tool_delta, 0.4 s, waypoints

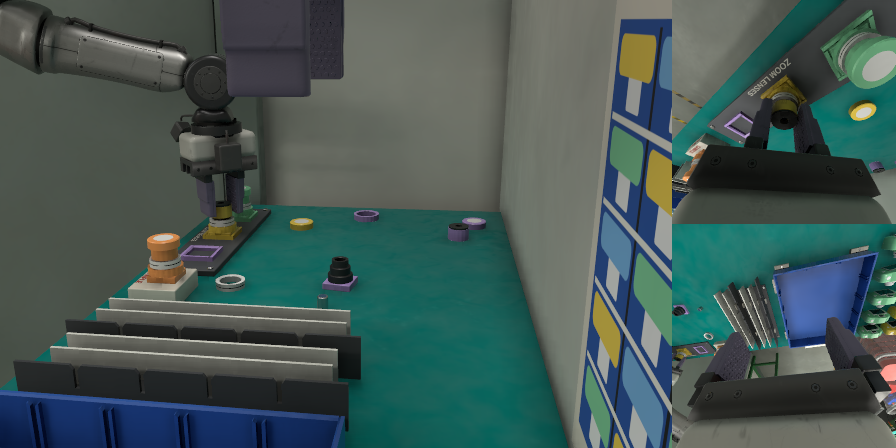R -23 22 374, 0 100 0, -16 0 -99, 94. L -166 249 932, 0 100 -1, 86 0 51, 29. Base. Camera 302, 0 29 96, 100 1 0

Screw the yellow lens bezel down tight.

R500499500 L501501501500501606494 B500500500
